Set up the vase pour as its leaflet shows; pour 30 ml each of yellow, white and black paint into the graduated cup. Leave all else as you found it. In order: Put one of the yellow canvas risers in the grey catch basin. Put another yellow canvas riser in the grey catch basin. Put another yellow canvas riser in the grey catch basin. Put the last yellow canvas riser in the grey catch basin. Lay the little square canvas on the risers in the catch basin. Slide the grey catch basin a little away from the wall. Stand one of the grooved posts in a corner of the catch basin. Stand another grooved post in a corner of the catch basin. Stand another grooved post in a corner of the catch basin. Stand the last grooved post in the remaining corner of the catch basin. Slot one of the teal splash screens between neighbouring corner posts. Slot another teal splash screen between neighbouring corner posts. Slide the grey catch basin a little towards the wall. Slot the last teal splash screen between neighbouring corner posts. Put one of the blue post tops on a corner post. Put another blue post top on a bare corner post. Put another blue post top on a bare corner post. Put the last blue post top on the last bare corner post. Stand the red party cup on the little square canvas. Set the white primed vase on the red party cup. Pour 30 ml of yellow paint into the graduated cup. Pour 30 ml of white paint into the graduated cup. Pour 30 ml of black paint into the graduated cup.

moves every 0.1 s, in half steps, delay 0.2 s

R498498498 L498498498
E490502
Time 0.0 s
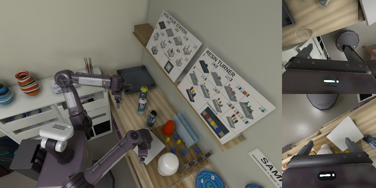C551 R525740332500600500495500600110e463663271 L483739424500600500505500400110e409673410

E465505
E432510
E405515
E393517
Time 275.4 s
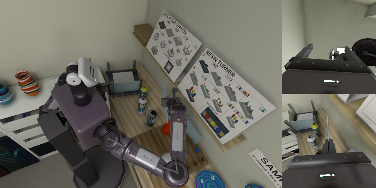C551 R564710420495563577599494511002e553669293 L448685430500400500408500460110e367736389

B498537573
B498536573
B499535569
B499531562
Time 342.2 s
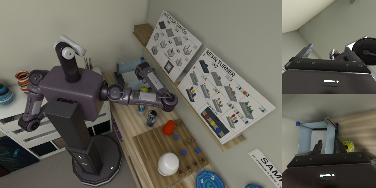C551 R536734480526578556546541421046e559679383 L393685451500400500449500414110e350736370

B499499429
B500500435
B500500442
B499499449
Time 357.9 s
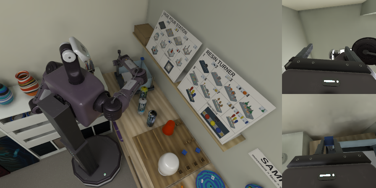C551 R468752544473569567593499537030e518681433 L421685458500400500419500441110e350735402

R500502500496500498500
R501502498
hold
hold
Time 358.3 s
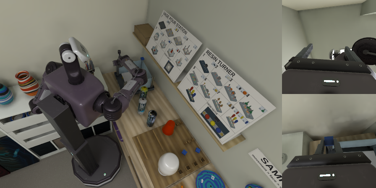C551 R469752544474569567593499537030e518681433 L421685458500400500419500441110e351736402

hold
hold
R501502494496500498516
hold
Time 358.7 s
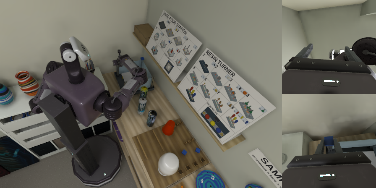C551 R468752545474569567593499537030e518681433 L421685458500400500419500441110e350735402

R501502494
hold
hold
hold
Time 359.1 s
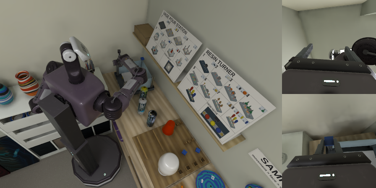C551 R468752544474570566593499537030e517680433 L421685458500400500419500441110e350735402

hold
hold
R501474494
R505452485497502501500
R520452452494510504500
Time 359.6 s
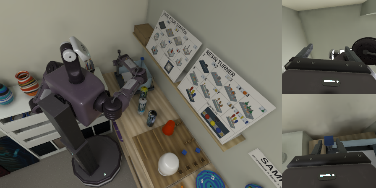C551 R469752544474571566593499537046e517680433 L421685458500400500419500441110e350735402

R534462414490520506500
R545470393489526508500
R548476385487528509500
R550480382485528508500
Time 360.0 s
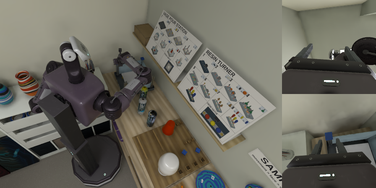C551 R472743534478573565596503529046e527674427 L421685459500400500419500441110e350735402

R549482384487528509500e556480432
R553484385487530507500e552482427
R559488386488532505500e546486425
R566494390488532505500e541488422
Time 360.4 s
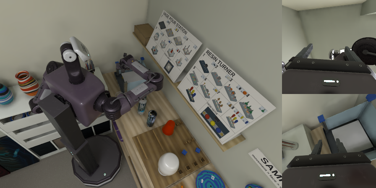C551 R483738509486578561599511508046e542670412 L421685458500400500419500441110e350735402

R571498393489532504500
R577502395490534502500
R582506398491536500500
R585508402492536498500
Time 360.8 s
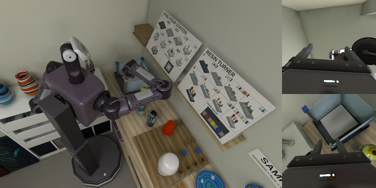C551 R498737485497582557597515483046e551667394 L421685458500400500419500441110e350735402

R588510405493536496500e515502411
R589514406493536496500e509504411
R590516409493536496500e503512408
R592518410496536496500e496516409
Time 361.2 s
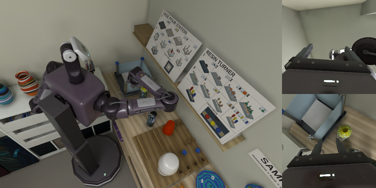C551 R516738464513585552589513457046e556668374 L421685458500400500419500441110e350735402

R592516410496536496500
R590516409496536496500
R589516410494536495500
R588516410494536495500
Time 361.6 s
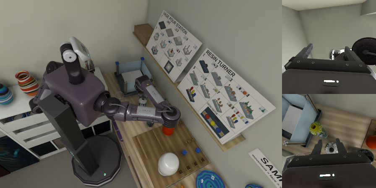C551 R537742444528586543574509434046e555672352 L421685458500400500419500441110e350735402

R589514410496536496500
R589516410496536496500
R589518410496536494500
R590520413496536494500
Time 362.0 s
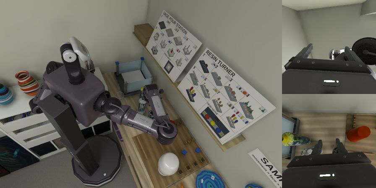C551 R558746424541586530554504416046e549677333 L421685458500400500419500441110e351735402

R591522416496534494500
R592526418496534491500e477512471
R591530420496536491500
R591532425498536490500
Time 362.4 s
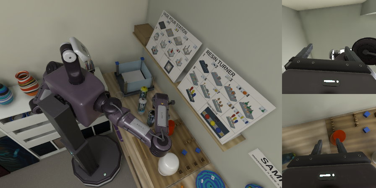C551 R578751404550585515529500404046e541680321 L421685458500400500419500441110e351735402

R591536425498534490500
R592538427499534488500
R591540429499534488500
R592544432499534488500
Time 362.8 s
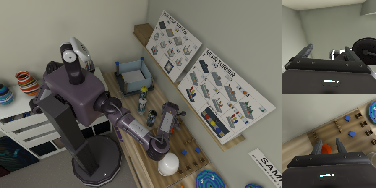C551 R600758387557582499502497400046e539681318 L421685458500400500419500441110e351735402

R592546436500532487500
R592546436500532487500
R588544439500532487500
R575542448499528488500e539508571
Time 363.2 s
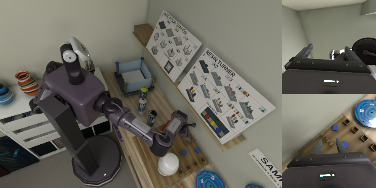C551 R621769371562576482476497403046e544680324 L421685458500400500419500441110e351735402

R558540460500522491500e532510570
R535534479501512494500e521514548
R508530493
R496516503
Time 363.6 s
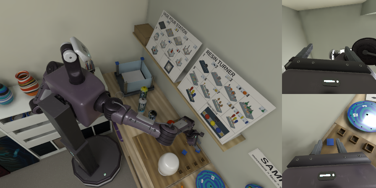C551 R639779358562571468455499411046e551682338 L422685458500400500419500441110e351735402

R496504503
hold
hold
hold
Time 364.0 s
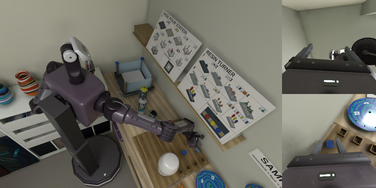C551 R640783357563571467454500411046e553684342 L421685458500400500419500441110e351735401

hold
R495496502
R493496501
hold
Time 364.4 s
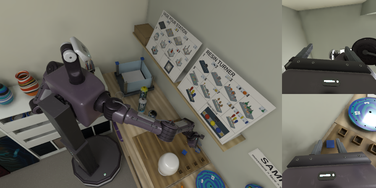C551 R640783358563571467454499411046e553684342 L421685458500400500419500441110e351735402

R497498501
hold
hold
hold
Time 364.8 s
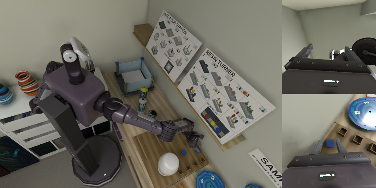C551 R640783358563571467454500411046e553684342 L421685458500400500419500441110e351735402

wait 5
R494514495500504500500
R490528493501508498500
R493530496
R496526500
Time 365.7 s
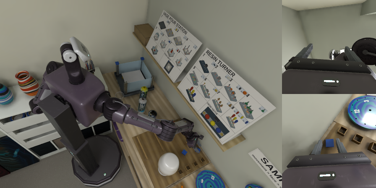C551 R639786357562571466452500412046e553684343 L421685458500400500419500441110e351735402

R496514498
hold
hold
R496496500500500500460
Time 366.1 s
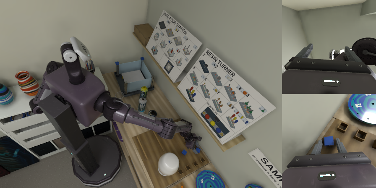C551 R639791357562570465451500413046e554687346 L422685458500400500419500441110e351735402

R497498501500500500460
R498498499500500500460
hold
R498496499500500500460
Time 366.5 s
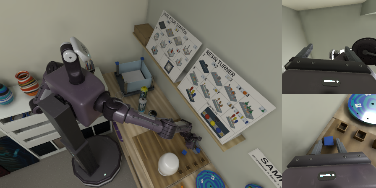C551 R639791357562571465451500413046e554687347 L421685458500400500419500441110e351735402

R497496501500500500469
hold
hold
hold
hold
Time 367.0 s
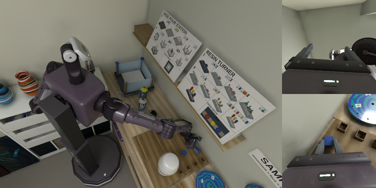C551 R639791357562571465451500413030e554687347 L421685458500400500419500441110e351735402

R496498498
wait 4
R497480501
R494462504
R477454515502496501500
R459452533503490499500
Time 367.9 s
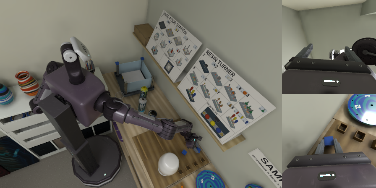C551 R639788357562571465451500413030e554687346 L422685458500400500419500441110e351735402

R438446552503486499500
R422440566500482500500
R418436575500480500500
R419438578503480499500
